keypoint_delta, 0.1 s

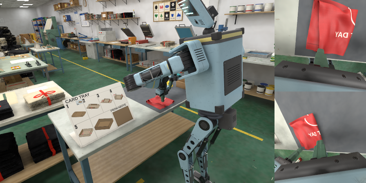R 259 568 1368, -27 94 -21, 72 34 61, 0. L 178 610 1215, 5 98 19, 76 -16 63, 0. Base. Camera 1474, -2 40 92, 100 5 0

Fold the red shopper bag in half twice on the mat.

R510495514496498497503501503 L513501521522496498522499498 B500500500
